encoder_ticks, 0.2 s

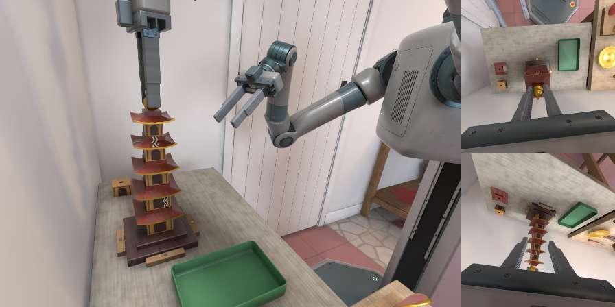R joints 50 -1 -40 122 39 -101 17, 555 149 267, 42 64 -64, -84 54 0, 56. L joints -52 143 51 83 121 -81 80, 665 319 326, 0 0 -100, -73 69 0, 26. Torso joints 622. Base. Camera 404 718 396, 22 -91 -35, -96 -26 6
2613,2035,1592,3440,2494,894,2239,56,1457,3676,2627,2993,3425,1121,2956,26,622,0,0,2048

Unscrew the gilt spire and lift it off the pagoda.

2616,2034,1593,3440,2496,891,2241,56,1489,3699,2568,2994,3464,1152,3320,0,620,0,0,2048
